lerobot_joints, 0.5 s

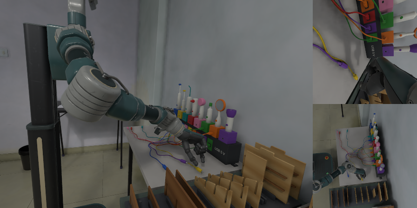R joints 21 62 -51 104 3 -56 33, 518 -374 41, 16 -59 -79, 96 27 0, 13, tips 16 28 124, 15 67 125, 6 43 74, -10 40 66, -21 39 60. Torso joints 769. Base. Camera 153 -821 355, 35 92 -17, 94 -34 6
{"j1.pos": 20.9, "j2.pos": 62.1, "j3.pos": -50.8, "j4.pos": 103.6, "j5.pos": 2.7, "j6.pos": -55.9, "j7.pos": 32.5, "grip.pos": 13, "thumb_x.pos": 15.5, "thumb_y.pos": 27.6, "thumb_z.pos": 123.9, "index_x.pos": 15.3, "index_y.pos": 66.8, "index_z.pos": 125.2, "middle_x.pos": 6.1, "middle_y.pos": 43.4, "middle_z.pos": 74.0, "ring_x.pos": -9.8, "ring_y.pos": 40.4, "ring_z.pos": 65.9, "little_x.pos": -21.1, "little_y.pos": 39.2, "little_z.pos": 59.8, "t1.pos": 769.2, "forward.pos": 0.0, "left.pos": 0.0, "turn_left.pos": 0.0}

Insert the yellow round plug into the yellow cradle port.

{"j1.pos": 20.7, "j2.pos": 60.6, "j3.pos": -51.0, "j4.pos": 102.0, "j5.pos": 1.5, "j6.pos": -56.1, "j7.pos": 33.0, "grip.pos": 13, "thumb_x.pos": 15.6, "thumb_y.pos": 27.7, "thumb_z.pos": 123.9, "index_x.pos": 15.1, "index_y.pos": 67.0, "index_z.pos": 125.1, "middle_x.pos": 5.7, "middle_y.pos": 43.9, "middle_z.pos": 73.6, "ring_x.pos": -9.8, "ring_y.pos": 39.8, "ring_z.pos": 65.6, "little_x.pos": -21.6, "little_y.pos": 39.2, "little_z.pos": 59.1, "t1.pos": 769.2, "forward.pos": -0.1, "left.pos": 0.1, "turn_left.pos": 0.0}
